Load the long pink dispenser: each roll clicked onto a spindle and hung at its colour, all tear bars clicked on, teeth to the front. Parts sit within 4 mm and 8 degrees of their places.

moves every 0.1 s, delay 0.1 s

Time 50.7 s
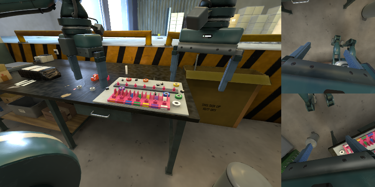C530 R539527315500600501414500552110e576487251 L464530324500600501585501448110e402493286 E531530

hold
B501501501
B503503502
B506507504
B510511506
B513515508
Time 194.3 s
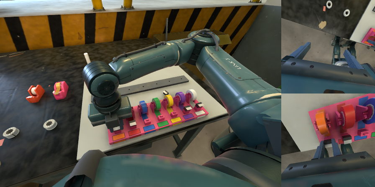C545 R481585295499600501596501529024e547529332 L400524257499600500593501537110e393487184 E478545

hold
hold
R500501500
R500499500
hold
hold
R500499500500500500513
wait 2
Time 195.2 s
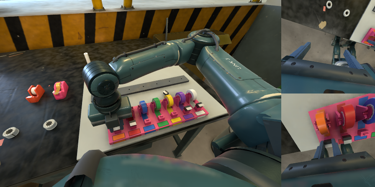C545 R481585295499600500596501529032e547529332 L400524257499600500593501537110e393487184 E478545

hold
R500499501e499495499
R500492501
R499483501500501500500
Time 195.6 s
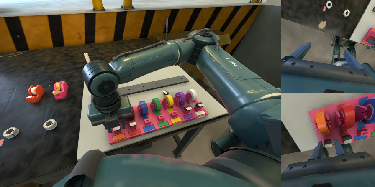C545 R481584295499600501596500529037e547528332 L400524257499600500593501537110e393487184 E478545

R499471505500508502500
R498465513501516504500
R496472529502527506500
R493485544501535508500
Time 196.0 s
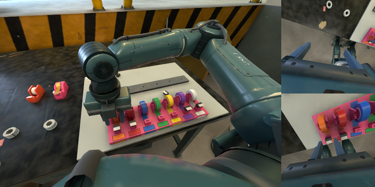C545 R480572301494600503600505508037e551522331 L400524257499600500593501537110e393487184 E478545

R491495555500538509500e523501500
R490501559499536509500e519504500
R490506561499533509500e513507500
R491509564498532509500
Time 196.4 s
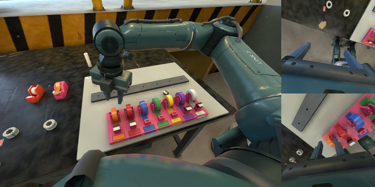C545 R476570321485599506591516462037e559523331 L400524257499600500593501537110e393487184 E478545

R491511564498530509500
R490513563497530509500
R489514562496530510500
R489514562495529510500e490513502
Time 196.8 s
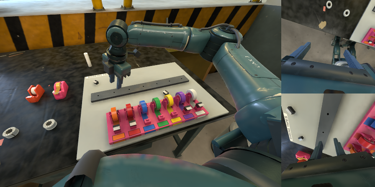C545 R472574348476596510563524426037e559529332 L400524257499600500593501537110e393487184 E478545

R489515562495530511500e486512502
R489516560494532512500e484514501
R490517556492533513500e481514501
R490515552491534514500e479515500
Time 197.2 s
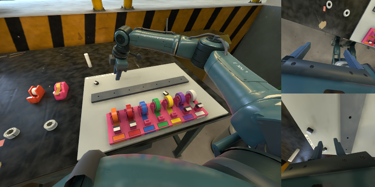C545 R468581374466593514520522405037e553535332 L400525257499600500593501537110e393488184 E478545

R492513542489535514500e482514499
R493511529489532514500
R495506516492525511500
R497504507495516507500
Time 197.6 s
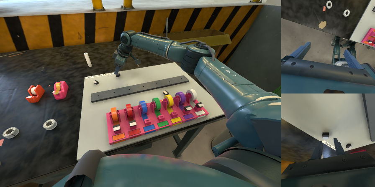C545 R465586390455588518471505404037e548540332 L400524257499600500593501537110e393487184 E478545

R498500502497508504500
hold
hold
hold
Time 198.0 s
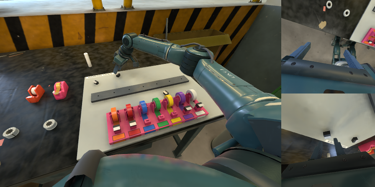C545 R465586391453586519461500408037e548541332 L400524257499600500593501537110e393487184 E478545

hold
hold
R500501499
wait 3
R499503501
R498507501500501500500
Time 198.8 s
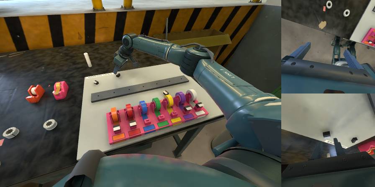C545 R464587391453586519461500408037e548541332 L400524257499600500593501537110e393487184 E478545

R498512501
R499514500500501500493
R500512500
R500508500
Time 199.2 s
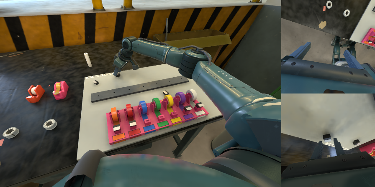C545 R464591391453586520460500408029e547544332 L400524257499600500593501537110e393487184 E478545

hold
R500501500
R500500500500500500470
hold
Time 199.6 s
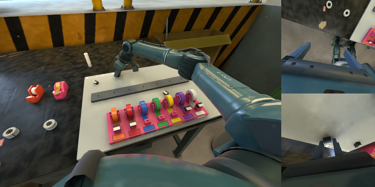C545 R464593391453586520460500408026e547544332 L400524257499600500593501537110e393487184 E478545

hold
hold
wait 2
R501497498501496498500
R503492495501491496500
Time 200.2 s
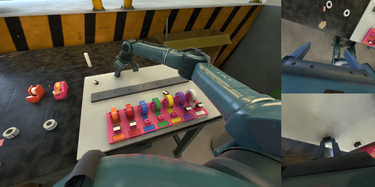C545 R464593391454586520460500408023e547544332 L400524257499600500593501537110e393487184 E478545

R510486485502482492500
R518481474503473489500e516483502
R526477464503468487500
R530476457501467488500
